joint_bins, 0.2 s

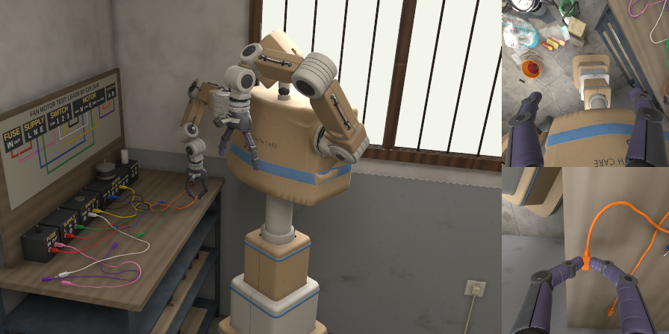R joints 89 113 -145 133 -49 -38 152, 18 -467 45, -9 -8 -99, 60 -80 1, 5, tips 0 -10 145, 0 12 146. L joints 141 5 -92 98 -84 51 -84, 275 68 452, 0 0 -100, 0 -100 0, 126, tips 0 75 146, 0 -74 147. Torso joints 633. Base. Camera 1180 1051 981, -64 -66 -38, -72 69 3

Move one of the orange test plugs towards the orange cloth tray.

87 88 129 123 179 124 132 0 128 128 128 128 128 128 128 129 129 129 128 128 129 255 128 128 128 128 128 128 128 128 128 128
